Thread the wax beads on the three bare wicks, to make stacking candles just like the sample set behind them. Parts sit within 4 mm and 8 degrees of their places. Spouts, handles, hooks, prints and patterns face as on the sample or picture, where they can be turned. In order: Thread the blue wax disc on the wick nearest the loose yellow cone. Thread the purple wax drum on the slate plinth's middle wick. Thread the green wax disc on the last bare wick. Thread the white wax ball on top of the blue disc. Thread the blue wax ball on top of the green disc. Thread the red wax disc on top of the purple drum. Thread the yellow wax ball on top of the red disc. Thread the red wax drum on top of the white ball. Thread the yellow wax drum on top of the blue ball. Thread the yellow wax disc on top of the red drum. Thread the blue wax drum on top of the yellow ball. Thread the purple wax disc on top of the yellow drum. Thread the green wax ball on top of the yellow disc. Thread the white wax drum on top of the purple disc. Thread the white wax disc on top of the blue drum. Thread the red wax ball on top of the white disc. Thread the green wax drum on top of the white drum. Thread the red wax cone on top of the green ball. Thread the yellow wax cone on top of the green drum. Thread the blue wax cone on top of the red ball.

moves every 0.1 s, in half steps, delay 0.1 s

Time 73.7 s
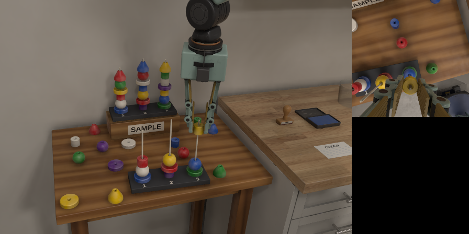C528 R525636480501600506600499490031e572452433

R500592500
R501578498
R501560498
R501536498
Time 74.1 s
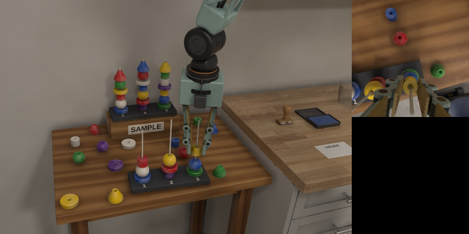C528 R525652480501600507600500490031e564463440

R500520500502500501511
hold
hold
hold
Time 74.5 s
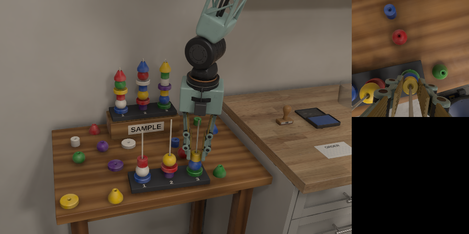C528 R525655480501600507600500490041e563464440

hold
R500500500
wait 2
R496492475
R489480447500500500522
R472470423
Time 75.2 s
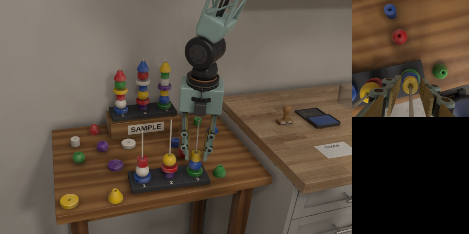C528 R524654477500600507600500490042e563462437

R458470415498498499500
R437476420497494498500
R423480429496490499500
R408486443496488499500
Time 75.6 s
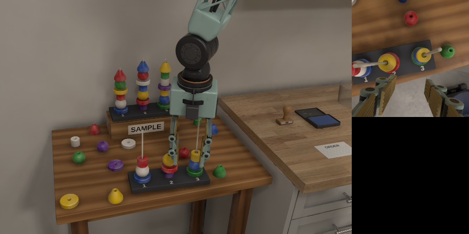C528 R514648460501600507600500493064e557458423

R400490457494486501500
R393496470494486501500
R392498479494488501500
R391502483496488502500
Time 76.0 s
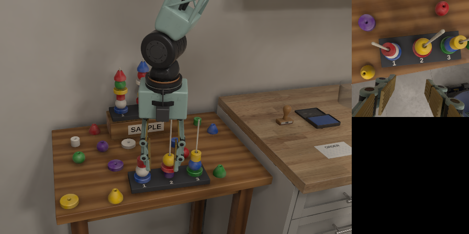C528 R493646451502600505600498502064e548464416

R389504486495486504500
R392508489496486505500
R390512492496486505500
R391520490496486505500
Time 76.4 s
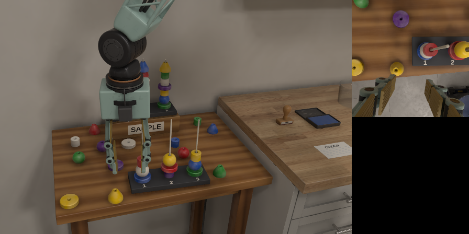C528 R471647448502600503599498512064e537474414

R393526491498486503500
R397538492499488504500
R401548493498488506500
R412564496498492506500
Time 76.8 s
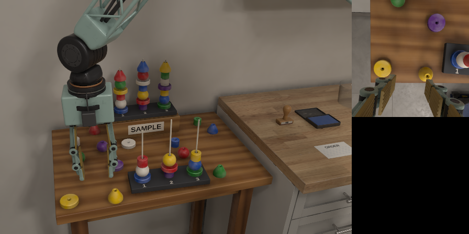C528 R448653446502600501598497521064e525490413

R425576498
R446572496501498506500
R467558498
R484532501
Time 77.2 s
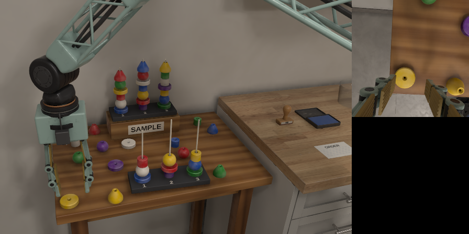C528 R435667445503600500597498525064e516507413

R493514503
hold
hold
R499510502
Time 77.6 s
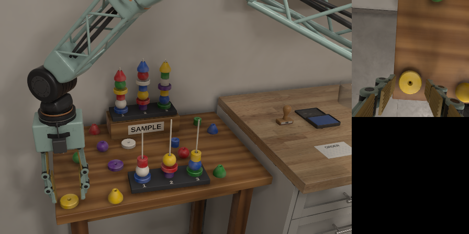C528 R433670445501600500597499525064e516508413

R499518502
R500522500
R500516500500500500482
R500508500
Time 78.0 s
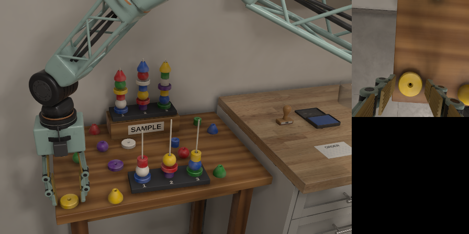C528 R433673445500600500597500525064e515510414

R500506500
hold
hold
R500502500500500500492
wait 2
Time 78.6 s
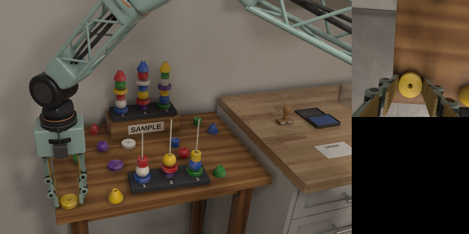C528 R433673445500600500597500525052e515510414

R506474502
R511444505
R523412512
R534404517
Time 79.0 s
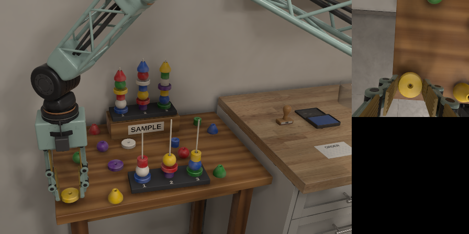C528 R435663446499600501597501525052e519501413

R545402520
R550402524
R556408528
R564412531
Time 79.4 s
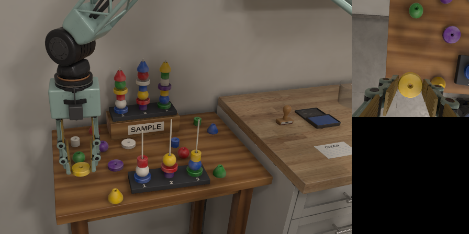C528 R446643451498600501597501525052e531483415

R570420533
R575424537
R580434540
R584444541
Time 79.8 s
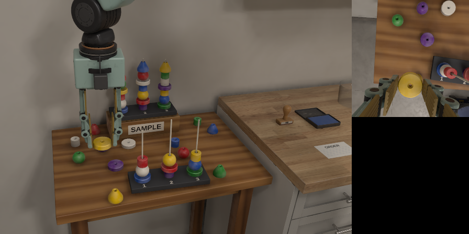C528 R461627459498600500597502525052e544468417

R592460544
R595474546
R580492540
R561502529
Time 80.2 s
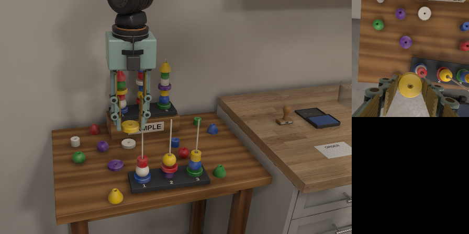C528 R479621468498600500597502525052e556458422

R533506516
hold
hold
hold
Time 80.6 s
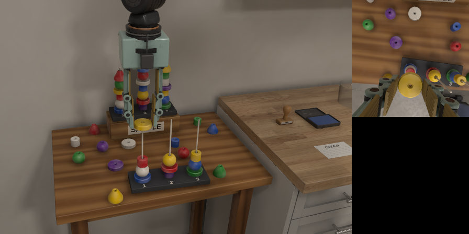C528 R483622470500600500597500525052e557458423

hold
hold
R500506500
R500514500
R500522500
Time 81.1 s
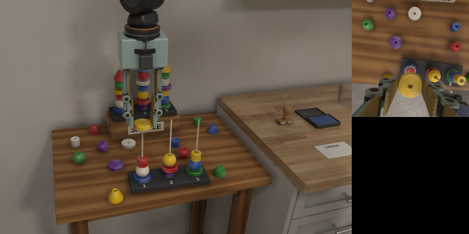C528 R484623470500600500597500525052e557459424

R500526500
R500540500
R500554500
R500570500
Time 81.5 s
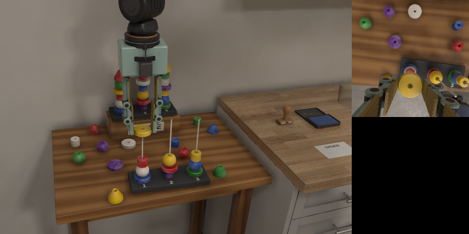C528 R484630470501600500597499525052e553463426

R500574500
R500570500
R500556500
R500536500
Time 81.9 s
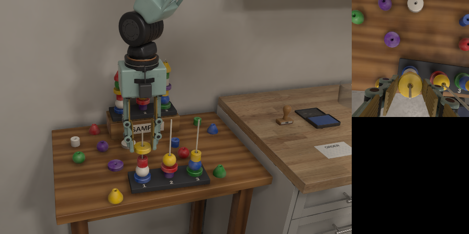C528 R483645470501600500597499525052e548472429

R500520500500500503510
R500508500
R500502500500500500500
hold
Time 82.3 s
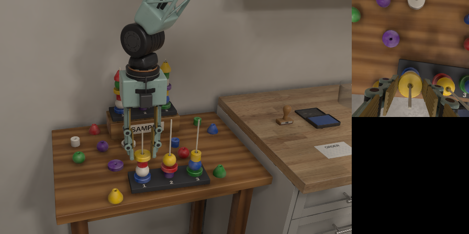C528 R483649470500600500597500525061e547473430

hold
hold
hold
R494488525
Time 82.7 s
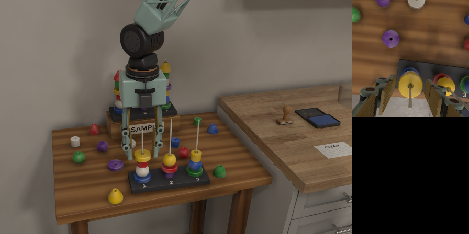C528 R483649470500600500597500525062e547473430

R489478556500500500482
R492474586
R505478602
R523488608
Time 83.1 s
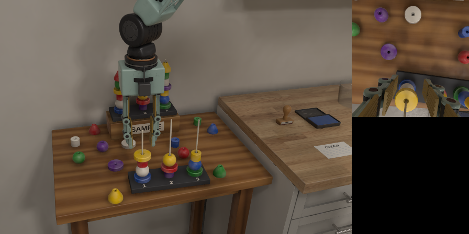C528 R482644486501600499597500525044e549476438

R541502606
R555516599
R562526592
R567536585
